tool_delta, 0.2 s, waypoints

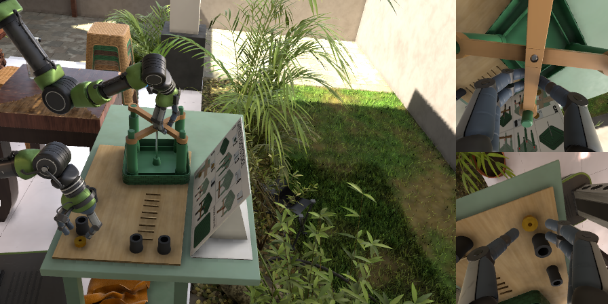R -327 885 861, -10 99 2, -97 -11 20, 42, tips 0 -30 145, 12 29 146, -12 29 146. L -135 763 1250, -4 100 -4, 60 5 80, 15, tips 0 15 143, 12 -16 144, -12 -17 146. Base. Camera 950, 6 56 83, 99 -10 0

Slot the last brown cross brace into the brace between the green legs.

R499499500500500500499i500500500m500500500 L501500509500501500486t500479490i500517494m500518493 B500500500
